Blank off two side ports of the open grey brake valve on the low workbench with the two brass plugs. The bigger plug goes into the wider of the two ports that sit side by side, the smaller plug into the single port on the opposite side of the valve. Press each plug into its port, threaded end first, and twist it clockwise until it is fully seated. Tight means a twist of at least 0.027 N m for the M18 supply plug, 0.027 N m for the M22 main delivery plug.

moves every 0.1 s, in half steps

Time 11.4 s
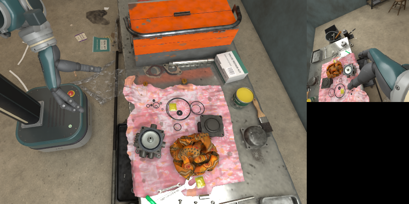C566 R455612306572569494462533414096t515488623i521606624m504606625r487607622l472604602e418528267

R498498502
Rm500498500
Ri498500500m500481499r500489501l500498501
Ri496500500m500456485r500458494l502476507
Ri495500500m502446462r502437467l506446496
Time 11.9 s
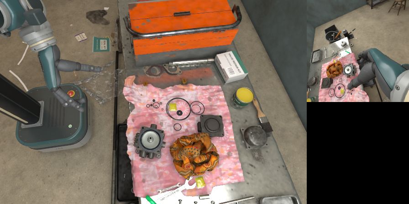C566 R455612306572569495462533414091t515488623i519605624m504582622r487588622l472596606e418528267

Rm502461457r503452448l507440467
Ri498500500m502484471l504464455
Rl501491467
Rm500499494l500501486
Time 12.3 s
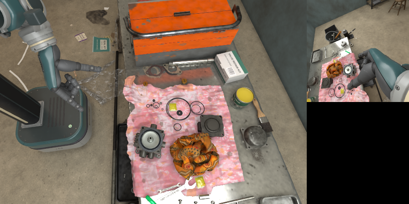C566 R455612306572569495462533414072t515488623i515605624m506543578r490540571l478538564e418528267

Rm500500495r500500495l501501494
R498500500
R496502498504504500500r500500498
R494506494508510502500r500500499e491502486
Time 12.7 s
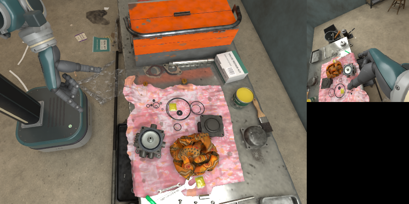C566 R454612306572569495460535415072t515488623i515606624m506543574r490540567l479539560e417529266

R491510488514514503500e483500481
R489514484520520503500e475500473
R487516483528528503500e468504465
R485520485534534504500e462508460
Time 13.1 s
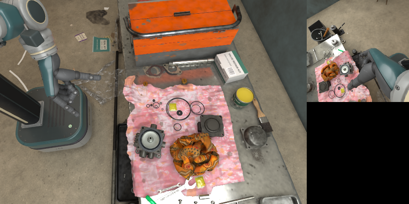C566 R452616302569572494445547431072t515488623i515606624m506543574r490540566l479539560e413529262

R483524487540540504500e458510454
R482526493548546504500e452516450
R484524501556552503500e445522444
R488522511564558503500e441532443
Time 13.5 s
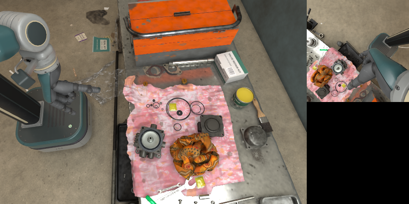C566 R449621301566575497428562468072t515488623i515606624m506543574r490540566l479539560e403531252

R495518520570564503500e439540443
R505512530576568505500e439550443
R516502539582572504500e441562445
R530490545588576504500e444574446
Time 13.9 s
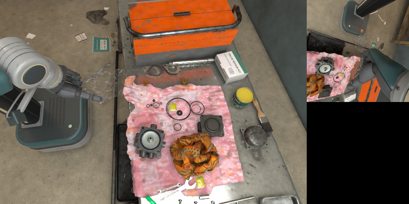C566 R451623309565576507432553550072t515488623i515606624m506543574r490540566l479539560e391541240

R544478546594580506500e448586452
R558470541599582510500e454598458
R572464533601582513500e462608466
R581462524603582517500e477614477
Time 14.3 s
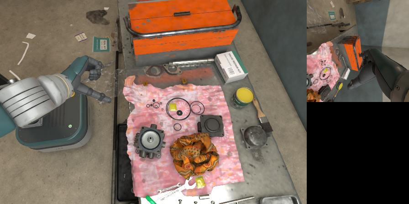C566 R463618316567572519471501596072t515488623i515606624m506543574r490540566l479539560e382559232

R589466514603580521500
R592476506603578527500
R592492502602574533500
R588508506596568538500e535608524
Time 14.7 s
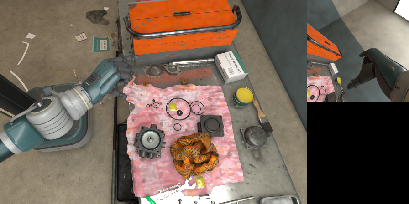C566 R484613317566566534538430561072t515488623i515606624m506543574r490540566l479539560e382583231

R583530514590564544500e548606536
R573552527584560550500e558598545
R560566543576554553500e566582553
R547572560564548553500e573568561
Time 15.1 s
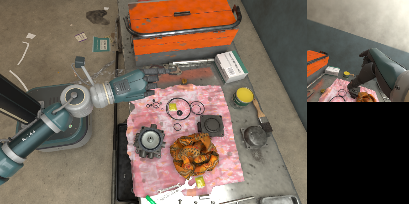C566 R499625324558566547577436494072t515488623i515606624m506543574r490540566l479539560e394603240

R533574577554542554500e579554568
R520572587544538554500e581538572
R508564594532534551500e584522576
R496554594522530547500e584508578
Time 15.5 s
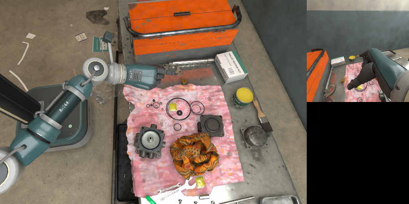C566 R502640343546571554587476457072t515488623i515606624m506543574r490540566l479539560e411612256

R488546591514528543500e580496578
R480536583506526538500e574488579
R473526573497522532500e565480575
R471520561493520528500e559474571
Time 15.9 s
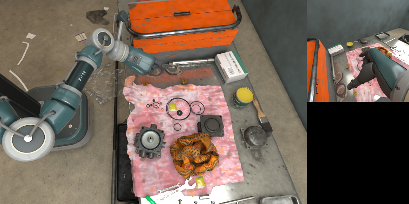C566 R498648359535580549581500441072t515488623i515606624m506543574r490540566l479539560e427610272

R470512551489520525500e551470566
R472506539487518519500e545468562
R473500531485514513500e536468552
R477498521486512511500e528472545
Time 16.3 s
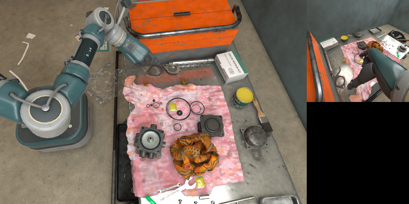C566 R492650367531588536573503431072t515488623i515606624m506543574r490540566l479539560e437603285

R481496517488510507500e522474539
R484496511488508505500e517478531
R488494509490506502500e511488524
R494496504494504502500e507492514
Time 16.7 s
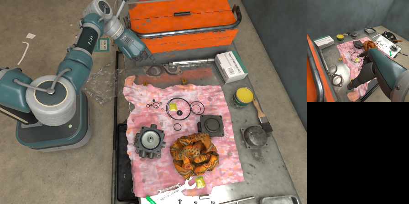C566 R489649368530591528568500427072t515488623i515606624m506543574r490540566l479539560e440599292

R496498502
hold
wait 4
R496498502
hold
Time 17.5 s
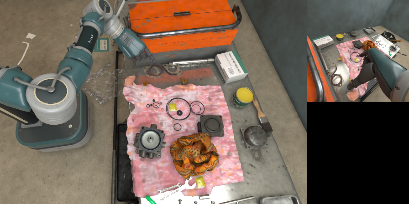C566 R489649368529591528568500427072t515488623i515606624m506543574r490540566l479539560e441598293

hold
hold
R498500502
R498506502e500508500
R498518502e500518500
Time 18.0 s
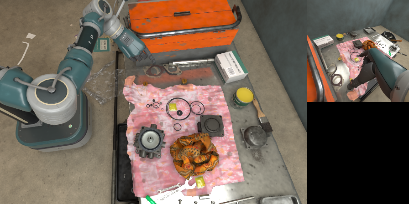C566 R489650368529591528568500427072t515488623i515606624m506543574r490540566l479539560e441599293

R498530500e500530500
R498538500e500540500
R498548500e498548500
R498550502e498548502
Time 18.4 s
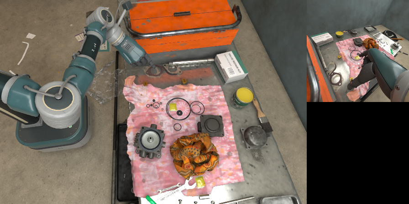C566 R489659368529591528568500427072t515488623i515606624m506543574r490540566l479539560e441607293

R498546502e500544502
R498542502e500542500
R498540500e500542500
R498540500e500542500
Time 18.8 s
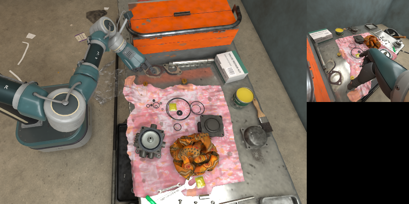C566 R489669368529591528568500427072t515488623i515606624m506543574r490540566l479539560e441616293

R498540500e500542500
R500540502e500542500
R498542502e500544500
R498542500e500544500
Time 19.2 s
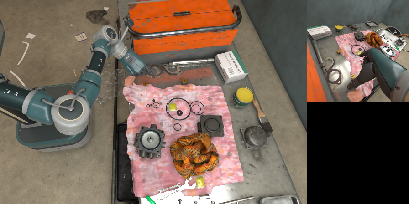C566 R489678368529591528568500427072t515488623i515606624m506543574r490540566l479539560e441625293

R498540500e500542500
R498538500e500542500
R498540502e500544500
R498544502e500544500
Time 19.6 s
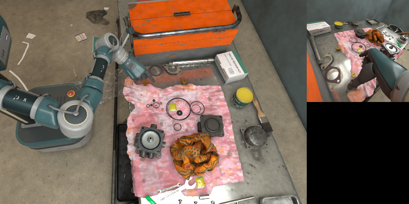C566 R489687368529591528568500427072t515488623i515606624m506543574r490540566l479539560e441634293

R500542502e500544500
R500540500e500544500
R498536500e500540498
R498526500e502534498
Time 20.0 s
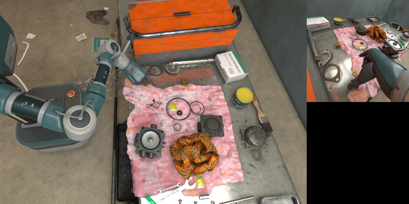C566 R489694368529592528568500427072t515488623i515606624m506543574r490540566l479539560e441643293

R498514502
hold
hold
hold
hold
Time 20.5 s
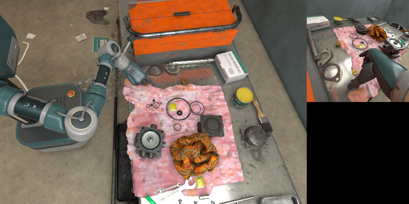C566 R489696368529591528568500427072t515488623i515606624m506543574r490540566l479539560e441646293

hold
R498506500t500505501i500496501
R498512500500502500500t500510502i500490502
R498516498500504500500t500512501i500488501
R498518500t500512500i500487500
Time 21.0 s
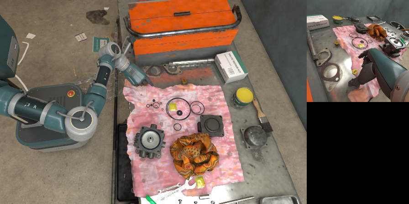C566 R489698368530591527567500426057t515497625i515595626m506543574r490540566l479539560e441647293

R498520500500504498500t500510500i500489500
R498520500500504498500t500511500i500488500
R498520500500504500500t500512500i500488500
R498520502500504500500t500510500i500489500
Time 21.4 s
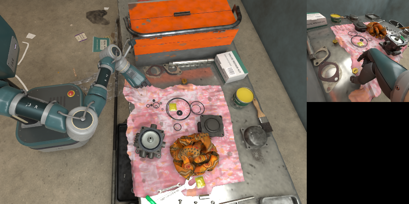C566 R489702368531591527566500424038t515510625i515581626m506543574r490540566l479539560e440650294

R498520502500504500500t500509500i500495500
R498518500t500501500i500496500
R498518500t501513498i502484497m500500498r500501498l500500498
R498518500t500502500i500499500m500500501r500501500l499500500e500502502
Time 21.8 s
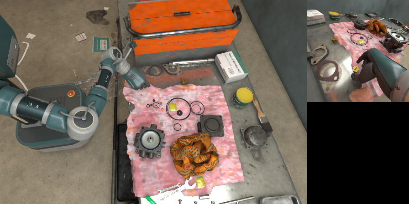C566 R489707368531591526564500423021t515521624i516569625m506543573r490540566l479539559e439652295

R498514500t500510498i500493498m500500499r500500499l500500499
R500510500t499496500i498507501m500500501r500500501l500500501
hold
R498504502i499506501
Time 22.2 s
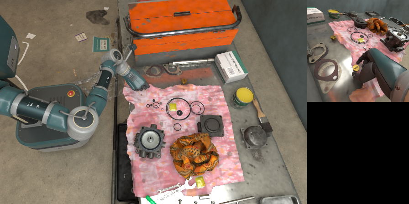C566 R489709368531591526564500423019t515523624i515571625m506543574r490540566l479539559e439652296

hold
hold
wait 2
Rt500505500i500495500
hold
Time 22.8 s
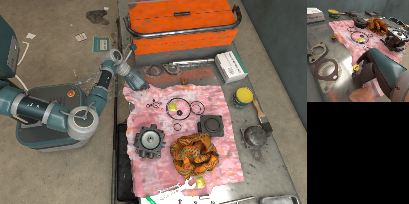C566 R489710368531591526564500423021t515522624i515571625m506543574r490540566l478539559e439652296

Ri500495500
Rt500503500i500495500
Rt500503500i500495500
Ri500495500
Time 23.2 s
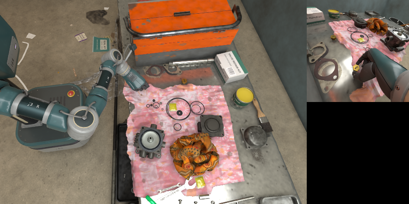C566 R489710368531591526564500423013t515527624i515565626m506543574r490540566l478539559e439652296

Rt500503500i500495500
Rt500501500i500497499
Rt501506499i501493498m500500499r500500499l500500499
Rt501512497i502488496m500500497r500500497l501500497
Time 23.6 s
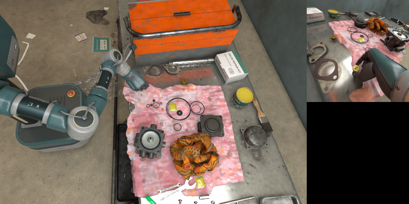C566 R489710368531591526564500423011t515527624i515563626m506543574r490540566l478539559e439652296

Rt501514496i502487496
Rt501515496i502486496m500500497r500500497l501501497
Rm500500497r500500497
Rm500500497l500500498
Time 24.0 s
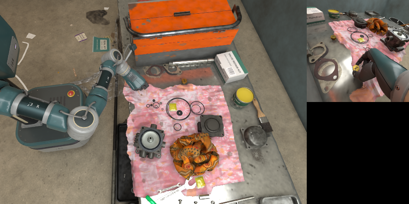C566 R489710368531591526564500423010t515528624i515562626m506543570r490540562l479540555e439652296

Rm500500497r500500497l500500498
R500496500
R498488500m500500497r500500497l500501498
R498480500
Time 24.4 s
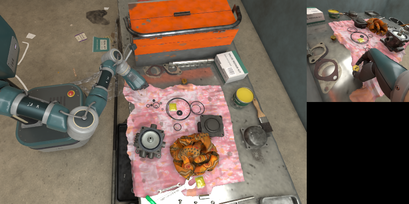C566 R489709368531591526564500423010t515528624i515562626m506544567r491540559l479540553e439652296

R498476500m500500497r499501498l500501498
R500478500
R500484502
R500490502t502514496m500501499r500501499l500501499
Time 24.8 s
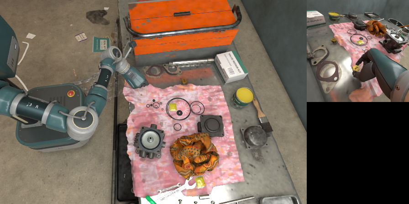C566 R489705368531591526564500423010t515528624i515562626m506544564r490541557l478541551e440651295

R498494502
hold
Rr500502499
hold
R500490498498500500500
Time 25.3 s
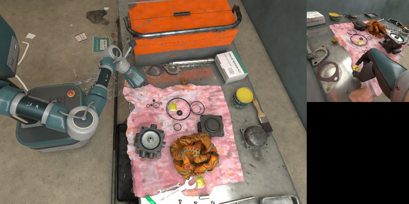C566 R489704368531591526564500423010t515528624i515562626m506545563r490543556l478542550e440650295

R502474494496498502500
R505464488490494508500
R509466482481488515500
R513470477475486519500e514458503
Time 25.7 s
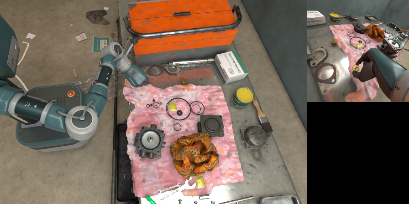C566 R490698365525595520567498426010t515528624i515562626m506545563r490543555l478542550e441646294

R513476477473484521500
R511480477473484521500
R511482475473484521500
R513484475473484521500
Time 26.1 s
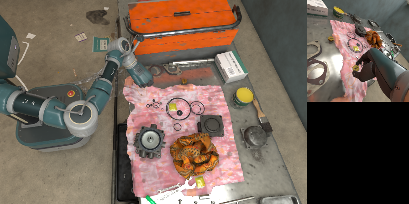C566 R492694359508600503576496435010t515528624i515562626m506545563r490543555l478542550e443638295

R513486475473486519500
R513490475473486519500
R513490473473484519500
R511492473473484521500
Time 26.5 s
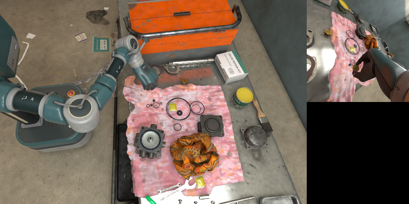C566 R495692353494598483583496445010t515528624i515562626m506545563r490543555l478542550e445634298

R511492473473484521500
R511496473473484521500
R513496473473484519500
R511498473473484519500e505484522
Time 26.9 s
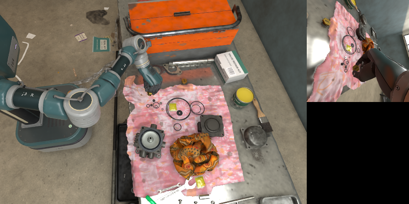C566 R497691346482591463590500455010t515528624i515562626m506545563r490543555l478542550e446631302

R511498471473486519500
R511498471473486519500
R509502472473484521500
R509504470473484521500
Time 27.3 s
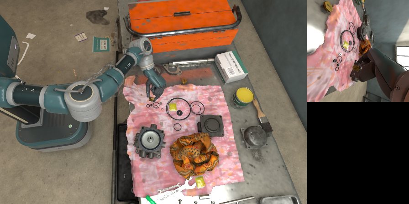C566 R499690340474580446593505464010t515528624i515562626m506545563r490543555l478542550e447629306

R509504470473484519500
R509504468473484519500
R509506468473484519500
R507510468475484519500
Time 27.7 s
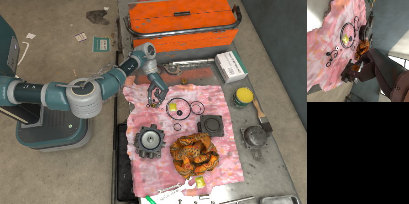C566 R501691332471563428595513473010t515528624i515562626m506545563r490543555l478542550e447629309

R506514466475484521500
R504516464475486519500
R502518466479488515500
R499518472486492511500
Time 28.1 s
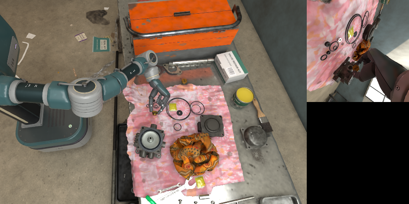C566 R503694323471543414595524480010t515528624i515562626m506545563r490543555l478542550e447631310

R497518474494496504500e500508492
R497514482e500502494
hold
hold
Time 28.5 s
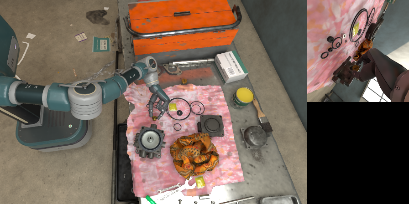C566 R502697319472540413595526481010t515528624i515562626m506545563r490543555l478542550e446632309

R498498500
hold
R500502498
R500508498
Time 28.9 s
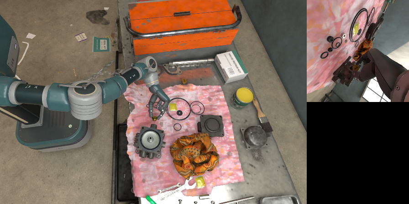C566 R503697319472540413595525481010t515528624i515562626m506545563r490543555l478542550e446632308

R500514496498500500500
R500518494
R500518490498500500500
R500512490498500500500
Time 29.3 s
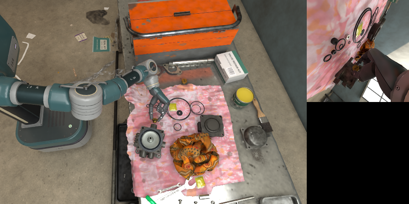C566 R503701317472539412595526481010t515528624i515562626m506545563r490543555l478542550e446634309

R500504490
R498500494
R498498496
R498498496
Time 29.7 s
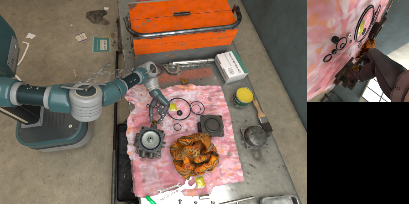C566 R503702316472539412595526481010t515528624i515562626m506545563r490543555l478542550e446635308

R498498496
R498498496
R498498496
R498498496
